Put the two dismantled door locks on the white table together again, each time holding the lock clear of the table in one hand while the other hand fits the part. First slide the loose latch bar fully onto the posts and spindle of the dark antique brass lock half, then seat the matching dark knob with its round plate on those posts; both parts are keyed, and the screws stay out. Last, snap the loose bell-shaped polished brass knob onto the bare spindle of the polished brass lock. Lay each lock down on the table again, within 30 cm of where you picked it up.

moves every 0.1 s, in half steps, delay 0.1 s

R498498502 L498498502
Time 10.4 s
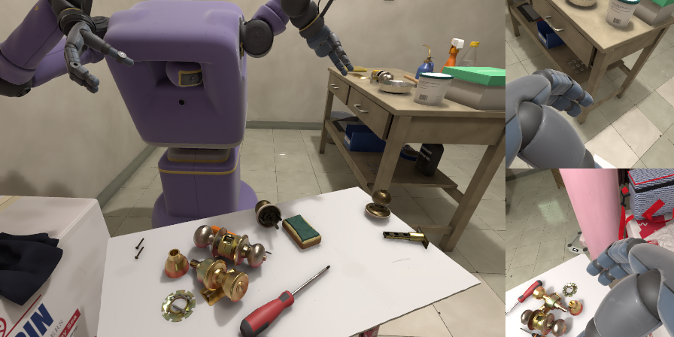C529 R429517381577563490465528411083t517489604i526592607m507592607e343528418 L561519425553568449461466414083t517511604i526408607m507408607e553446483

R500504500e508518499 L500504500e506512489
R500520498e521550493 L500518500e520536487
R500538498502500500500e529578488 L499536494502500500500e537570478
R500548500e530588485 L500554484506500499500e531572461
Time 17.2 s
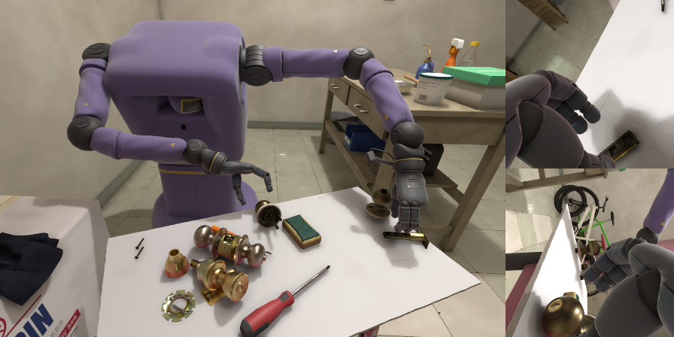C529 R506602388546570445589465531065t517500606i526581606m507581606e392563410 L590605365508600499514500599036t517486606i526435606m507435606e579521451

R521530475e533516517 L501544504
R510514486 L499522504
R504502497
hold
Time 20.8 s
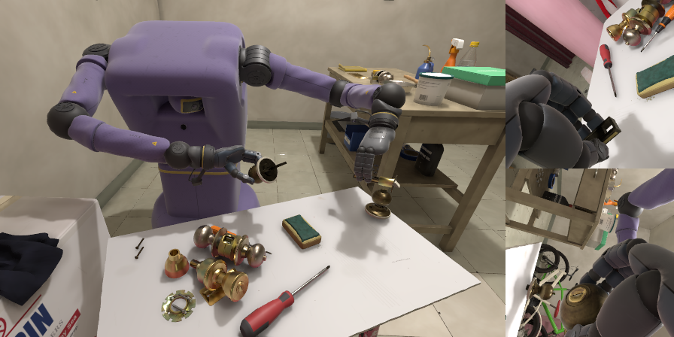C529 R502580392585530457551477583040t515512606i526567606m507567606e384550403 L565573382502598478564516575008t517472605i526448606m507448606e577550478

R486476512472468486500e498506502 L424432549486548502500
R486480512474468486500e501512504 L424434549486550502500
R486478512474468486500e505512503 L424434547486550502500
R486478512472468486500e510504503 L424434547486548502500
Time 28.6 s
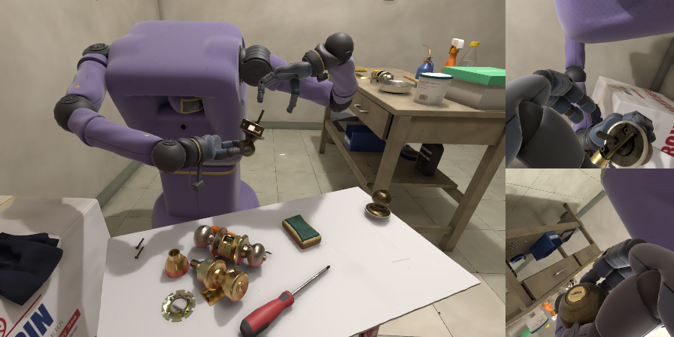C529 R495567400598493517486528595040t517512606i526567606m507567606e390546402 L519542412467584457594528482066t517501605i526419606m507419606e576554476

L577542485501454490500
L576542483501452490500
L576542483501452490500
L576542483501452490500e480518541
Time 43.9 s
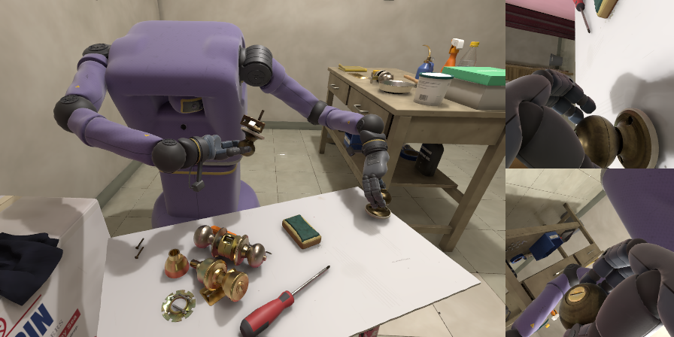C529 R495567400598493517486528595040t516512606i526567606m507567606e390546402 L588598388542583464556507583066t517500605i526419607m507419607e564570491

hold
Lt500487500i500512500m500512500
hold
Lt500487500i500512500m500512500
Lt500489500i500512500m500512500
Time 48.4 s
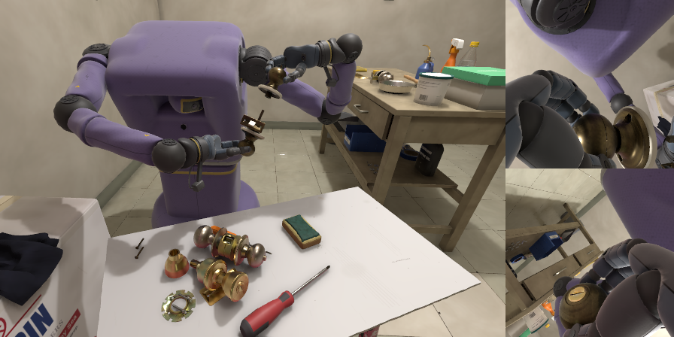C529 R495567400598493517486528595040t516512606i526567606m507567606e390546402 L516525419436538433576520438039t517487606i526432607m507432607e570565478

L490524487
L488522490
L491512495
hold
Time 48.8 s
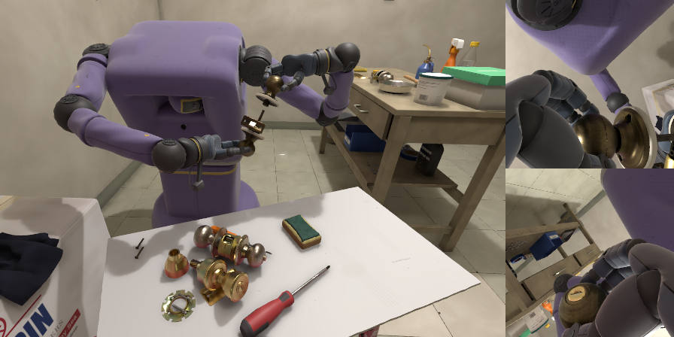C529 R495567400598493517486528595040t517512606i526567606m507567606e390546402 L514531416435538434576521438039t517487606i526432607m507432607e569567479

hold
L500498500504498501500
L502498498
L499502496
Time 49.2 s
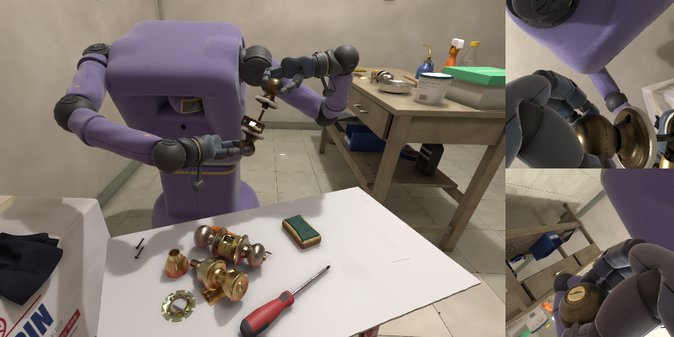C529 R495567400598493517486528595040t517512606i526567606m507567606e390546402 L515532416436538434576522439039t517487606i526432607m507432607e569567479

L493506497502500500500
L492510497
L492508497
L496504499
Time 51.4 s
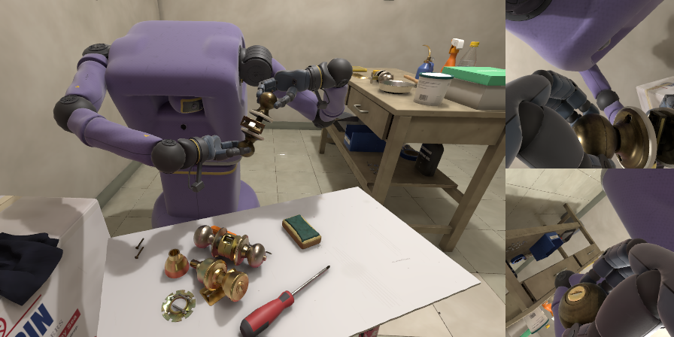C529 R495567400598493517486529595040t517512606i526567606m507567606e390546402 L511539412438540433578520440039t517487606i526432607m507432607e568569481

L499496496510506501500
L502500498507508509500
L502502500500506514500
L501502504492500513500
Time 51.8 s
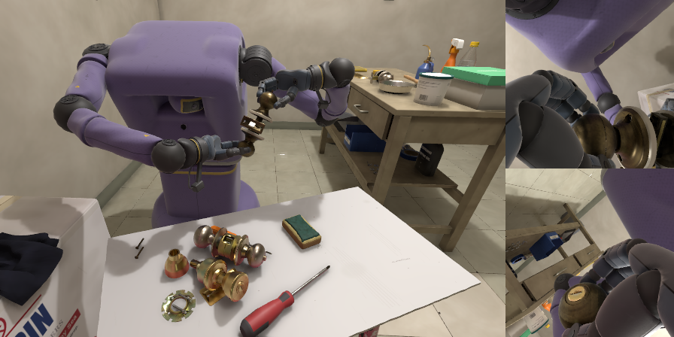C529 R495567400598493517486529595040t517512606i526567606m507567606e390546402 L511540412432538437573527438039t516487606i526432607m507432607e568568480

L497502507485496508500
L493500507486492498500
L493498505490488487500
L492494503499492482500
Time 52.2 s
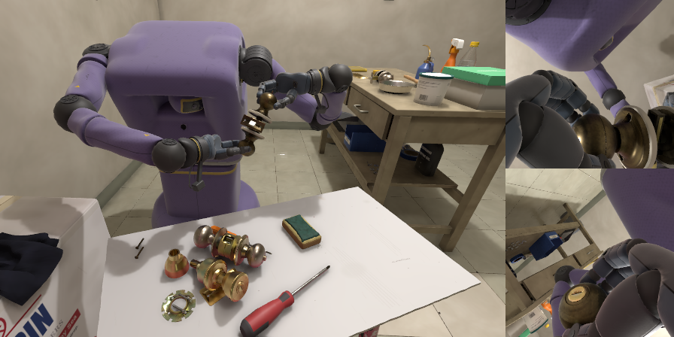C529 R495567400598493517486529595040t517512606i526567606m507567606e390546402 L511540412437534430577521440039t517487606i526432607m507432607e565572482

L494492499510498482500
L497492494517504491500
L503494493519510503500
L506498497512512514500
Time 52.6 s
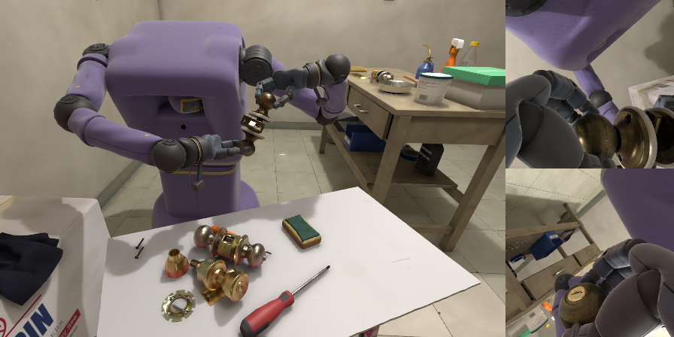C529 R495567400598493517486528595040t517512606i526567606m507567606e390546402 L510540411436545438576524439039t517487606i526432607m507432607e570565479

L506500501501508522500
L503502506487500520500
Rt505547480 L499502510478494513500
L494500511477488497500
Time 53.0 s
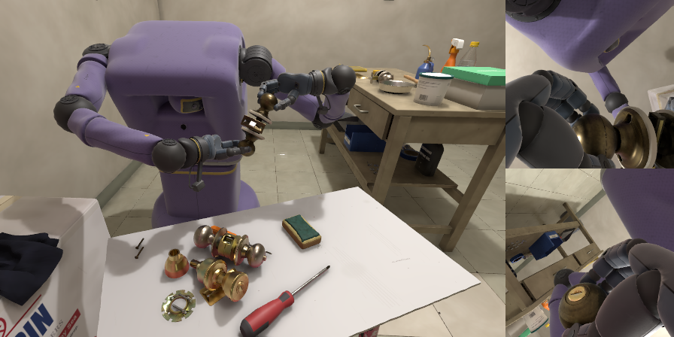C529 R495567400598493517486528595040t516512606i526567606m507567606e390546402 L511541412432531433573526438039t517487606i526432607m507432607e565572482

L491496507486486484500
L494494501502494486500
L497494496516506496500
L497500494514506500500
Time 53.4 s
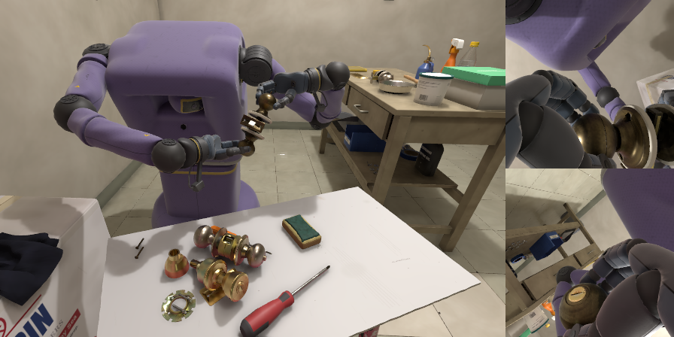C529 R495567400598493517486528595040t516512606i526567606m507567606e390546402 L510540412436537432577522440039t517487606i526432607m507432607e567570482

L493506497
L493506497
L494506499
hold
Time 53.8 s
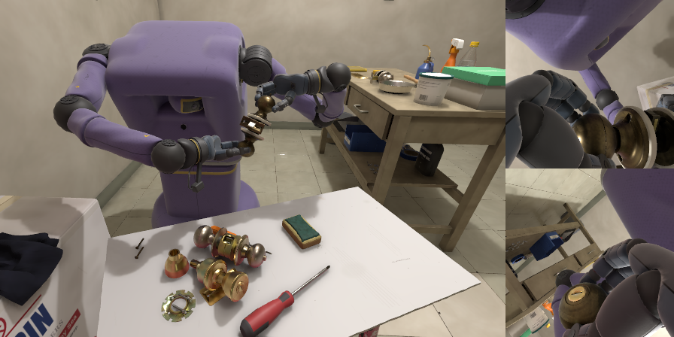C529 R495568399598493516486528595040t517512606i526567606m507567606e390547402 L510542411436538434576523440039t517487605i526432607m507432607e567569482

L496502501
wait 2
Lt502464488i500526491m500515496
Lt500487498i500509498m500505499
Lt500501500i500499500m500499500
Lt500503500i500497500m500497500
Lt500505500i500495500m500495500
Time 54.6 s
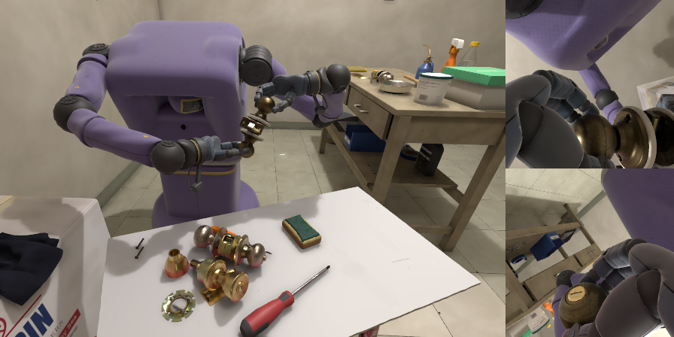C529 R495568400598493517486528595040t517512606i526567606m507567606e390547402 L509542411436538434576523440042t516489605i526431607m507431607e567570482

Lt501518499i500484500m500483500
Lt501514500i500488500m500487500
Lt501509500i500492500m500492500
hold
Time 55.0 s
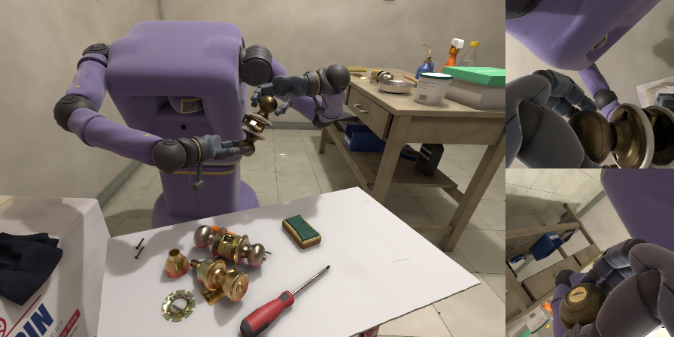C529 R495567400598493517486529595040t516512606i526567606m507567606e390546402 L509543411436538434576523440069t517503605i526418607m507418607e567570482

Lt500499500
L501496504
L515488518t500499500
L529478534
L539472545
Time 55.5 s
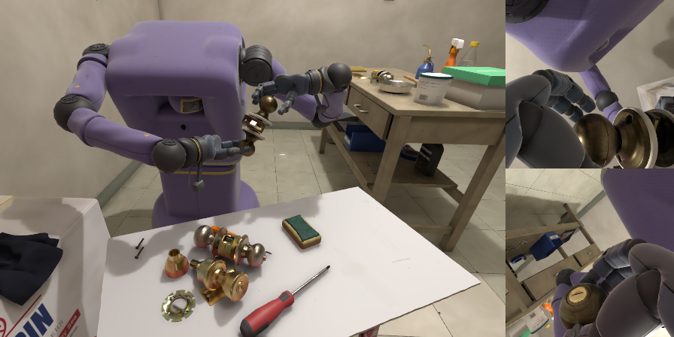C529 R495567400598493517486529595040t516512606i526567606m507567606e390546402 L514540415436538434576523440069t517502605i526418607m507418607e566570484

L538470541502500498500
R500500500507508503500 L523468507507498495500
R502504500515518506500 L504464469513496492500
R502506498519524507500 L483468442517496489500
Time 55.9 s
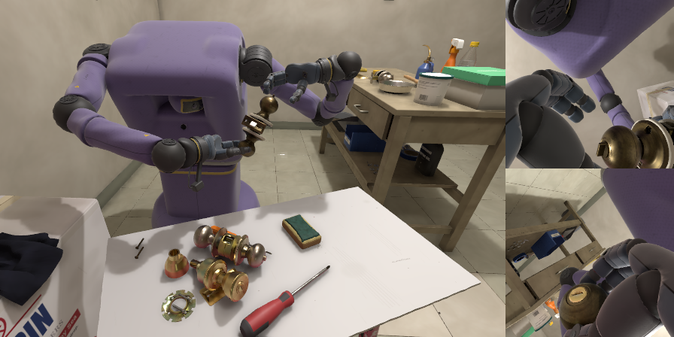C529 R496568399599495510491523597040t516512606i526567606m507567606e388547402 L518534416438544435578524442069t517502605i526418607m507418607e570565482

R502506498522526509500 L474474429519494489500
R504508497523526509500 L469476424519494491500
R504508497523526509500 L469476424517494491500
R504506497523526509500 L467478424517494489500
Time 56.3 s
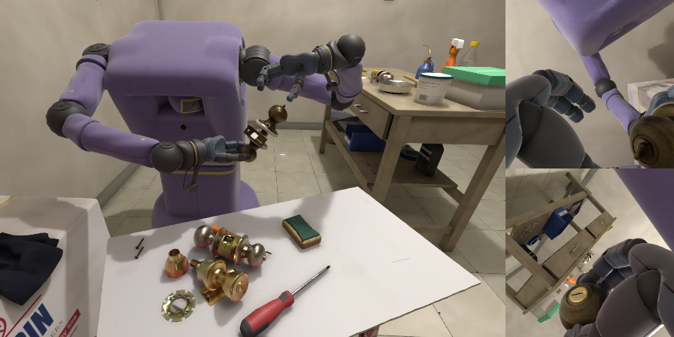C529 R497571398600502491509506599040t516512606i526567606m507567606e383551403 L512530399444557440582526448069t517502605i526418607m507418607e579543469

R503506495522526509500 L465482424517492489500
R506506497522526509500 L463488425519492489500
R506508497522526509500 L461496427519494489500
R504508497523528509500 L457508429517494489500
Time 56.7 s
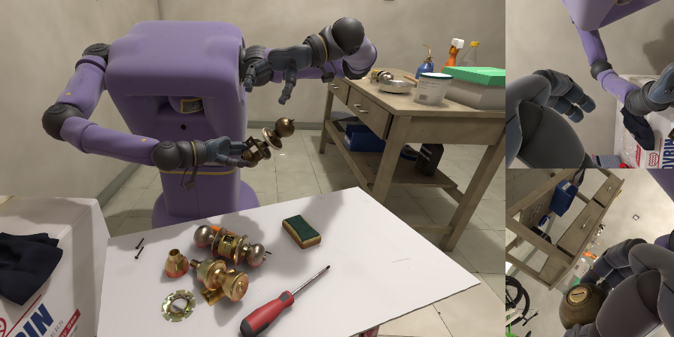C529 R498574396595513472529491595040t516512606i526567606m507567606e380552403 L505529382452570447586525456069t517502605i526418607m507418607e579514456

R503506495522528509500 L454518434517492489500
R505504495522526509500 L451528442517492489500
R505504495522526509500 L450536451517494491500
R506506497522526509500 L449546457515496492500
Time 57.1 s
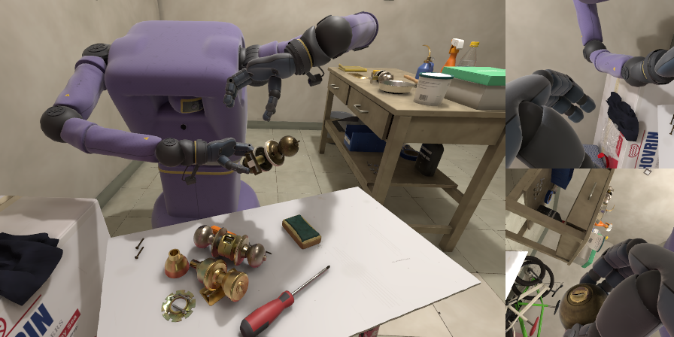C529 R499576394586527457549478584040t516512606i526567606m507567606e379553403 L495536369461580455590524464069t517502605i526418607m507418607e569497441

R506506497522526509500 L450550463513496492500
R507506495522526509500 L453552466513496492500
R507506495522526509500 L453554468513494492500e454504432
R505504495520526509500 L453554468513494492500
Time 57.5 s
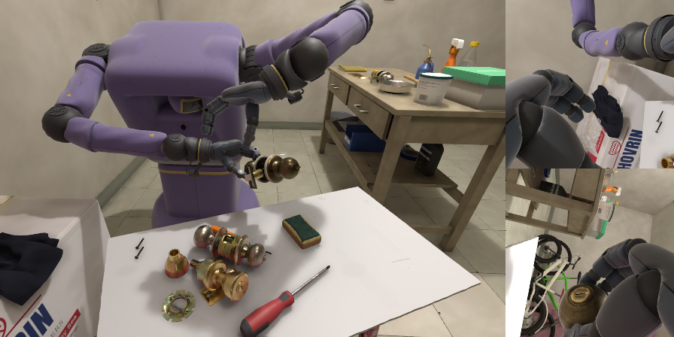C529 R501580392572543446568468566040t517512606i526567606m507567606e381553403 L484550360468587464593522470069t517502605i526418607m507418607e559494426

R505504495520526509500 L453552468513496492500
R507506495522526509500 L453552468513496492500
R507506495522526509500e521504503 L453554468511496494500
R507506495520526509500e521512505 L453554466511496492500e445536439
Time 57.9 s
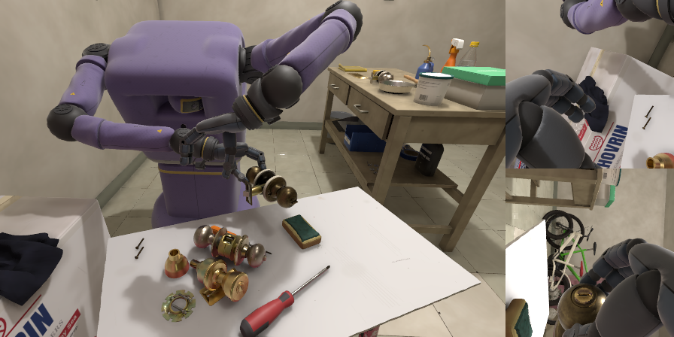C529 R502582390559556442581465547040t517512606i526567606m507567606e385552403 L475561353473592471595520474069t517502605i526418607m507418607e547496413

R507510495520524509500e522522511 L453554468513494492500e447548443
R505524495515520508500e519536517 L457556470511494492500e454562450
R502540498509514505500e513542522 L462556473509496495500e468584458
R500546500504506501500e509540521 L473554480506498497500e481594468
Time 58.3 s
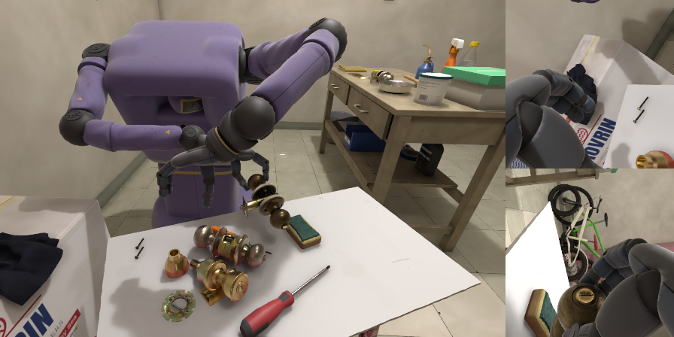C529 R503590389546568442589465529040t517512606i526567606m507567606e389558407 L465576346479596479596517479069t517502605i526418607m507418607e538509403

R500542502500502500500 L484548486e491588481
R499536504 L491526493e495554491
R499532504 L498506498e495524495
R498518500 L498494502500500498500e496508499
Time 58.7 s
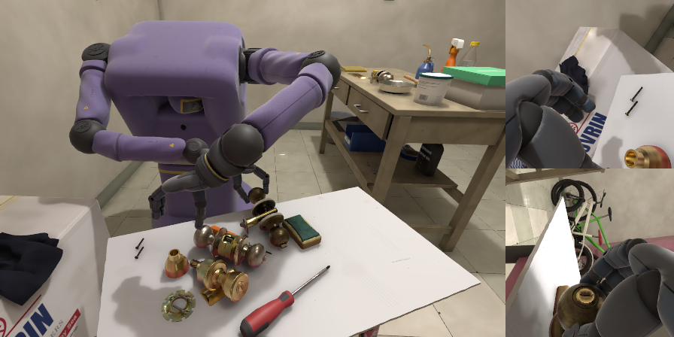C529 R503599389545568442589465529040t516512606i526567606m507567606e389565410 L464581344479596479597516480069t517502605i526418607m507418607e538520401

Le493506497
R498498502 L498496502500500500500
hold
hold
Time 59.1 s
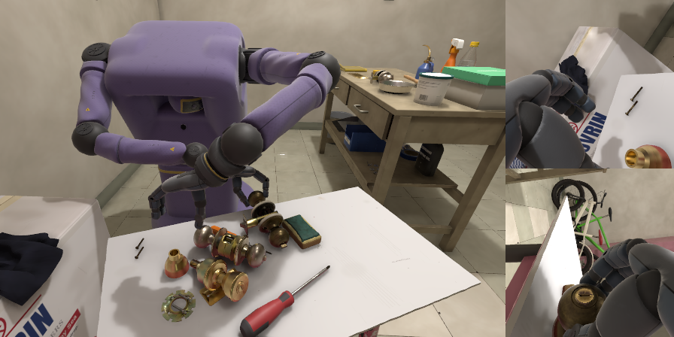C529 R503599389546567442589465529040t516512606i526567606m507567606e389566411 L464581344480596480597516480069t517502605i526418607m507418607e538520401

L521480507t500497500i500503500m500503500
L548466513502496498500t500489501i500506500
L572466520505488491500t500497500i500503500m500503500
L582476524508478485500t500487501i500509500m500504500
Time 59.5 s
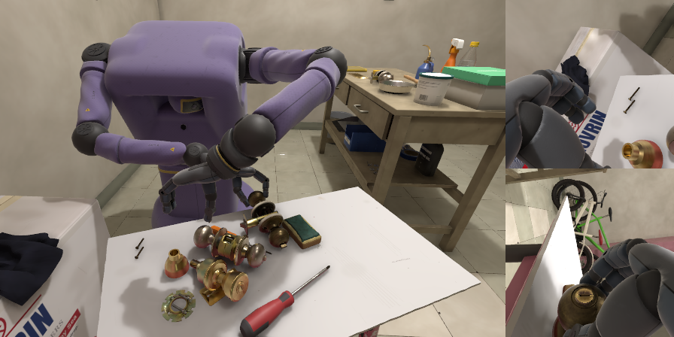C529 R503599389546567442589465529040t516512606i526567606m507567606e389566411 L476576347485597481598513486059t517496606i526421607m507421607e545515405

L587490526513470478500t500503500i500500499m500500499
L585504526516464473500i500499500m500499500e529464530
L583510526516460473500
L583512526516460473500i500499500m500499500
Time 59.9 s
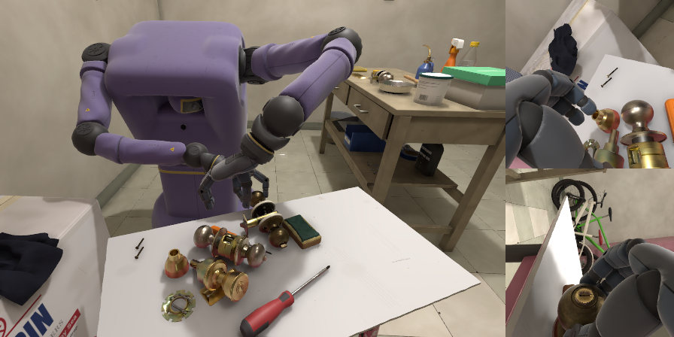C529 R503599389546567442589465529040t516512606i526567606m507567606e389566411 L495577353507599491599494514061t517498606i526421607m507421607e553506413

L582516524516462473500
L578524523514464474500
L557536518510474482500
L532542510505488491500
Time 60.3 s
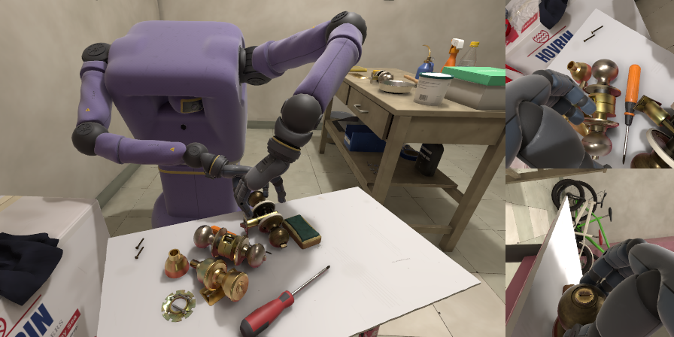C529 R503599389546567442589465529040t516512606i526567606m507567606e389566411 L509583357522598503592478533062t517498606i526421606m507421606e554500417

L513528506
L503506504
R498494502500500500500 Le499512494
hold
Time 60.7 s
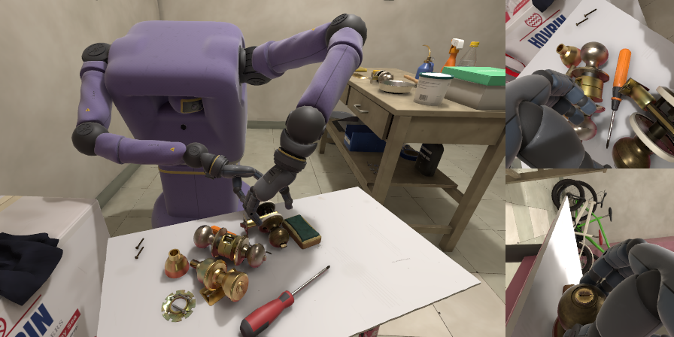C529 R503599389545568442589465529040t516512606i526567606m507567606e389566411 L511587357523597504591477534062t517498606i526421606m507421606e555502417

hold
R498498502 L498498502
L498498502
L503516504
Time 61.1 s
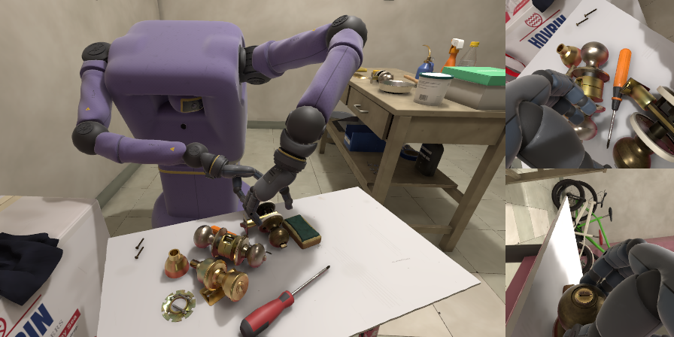C529 R503599389545568442589465529040t516512606i526567606m507567606e389565411 L511587357523597504591477534062t517498606i526421606m507421606e555502417

L509542505502498500500
L513558504
Rt507547480i500468486 L513562506
L513554504
